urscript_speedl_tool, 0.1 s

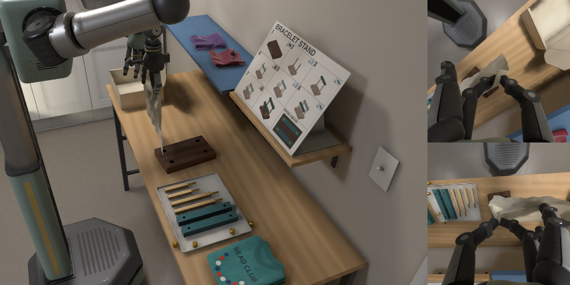R -190 747 1273, -1 100 -2, -41 2 91, 0, tips 0 -10 144, 23 77 145, 0 8 146, -23 77 145. L -276 750 1475, -3 99 10, 33 -8 94, 0, tips 0 10 146, 23 -85 143, 0 -7 148, -23 -85 143. Base. Camera 1113, 2 61 79, 100 -3 0

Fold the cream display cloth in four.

speedl(in_tool([-0.002, 0.005, 0.000, 0.00, 0.00, 0.00]), a=5) # right
rq_move(255) # right
set_thumb([0.000, 0.000, 0.000]) # right
set_index([0.000, 0.000, 0.000]) # right
set_middle([0.000, 0.000, 0.000]) # right
set_ring([0.000, 0.000, 0.000]) # right
speedl(in_tool([0.002, 0.005, 0.002, 0.00, 0.00, 0.00]), a=5) # left
rq_move(255) # left
set_thumb([0.000, 0.000, 0.000]) # left
set_index([0.000, 0.000, 0.000]) # left
set_middle([0.000, 0.000, 0.000]) # left
set_ring([0.000, 0.000, 0.000]) # left
set_base([-0.008, 0.237, 0.00])
